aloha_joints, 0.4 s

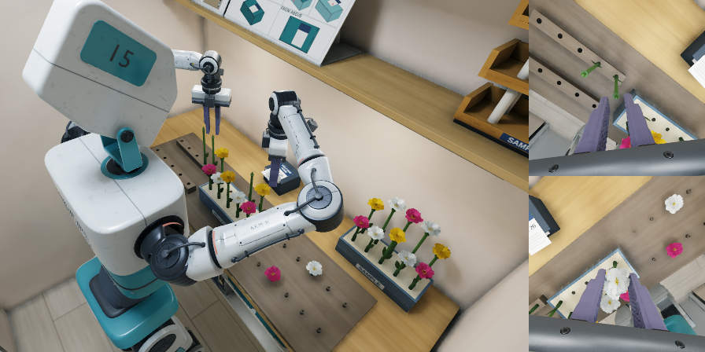R joints 117 32 -92 94 114 -101 112, 441 -134 287, 0 -1 -100, -74 -67 1, 35. L joints 125 40 -111 93 -64 91 -90, 471 215 253, 0 0 -100, 67 -74 0, 24. Torso joints 397. Base. Camera -105 -582 945, 55 49 -68, 72 -69 9
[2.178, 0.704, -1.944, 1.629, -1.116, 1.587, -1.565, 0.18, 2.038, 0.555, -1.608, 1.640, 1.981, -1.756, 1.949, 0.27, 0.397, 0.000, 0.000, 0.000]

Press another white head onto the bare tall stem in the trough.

[2.176, 0.704, -1.946, 1.630, -1.121, 1.587, -1.564, 0.18, 2.065, 0.387, -1.591, 1.523, 2.021, -1.756, 2.007, 0.22, 0.399, 0.000, 0.000, 0.000]
